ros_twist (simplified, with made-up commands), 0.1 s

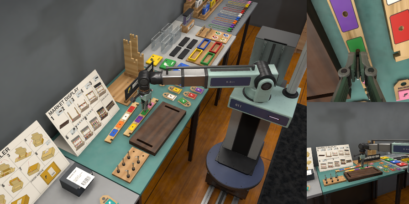R 354 -580 855, 0 0 -100, -25 -97 0, 6. Base. Camera 1497 107 2148, -64 -35 -68, -48 87 0

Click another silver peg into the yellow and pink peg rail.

twist: {linear: {x: 0.000, y: 0.000, z: -0.017}, angular: {x: 0.00, y: 0.00, z: 0.00}}
gripper: {position: 0.000}
cmd_vel: {linear: {x: 0.000, y: 0.000}, angular: {z: 0.00}}
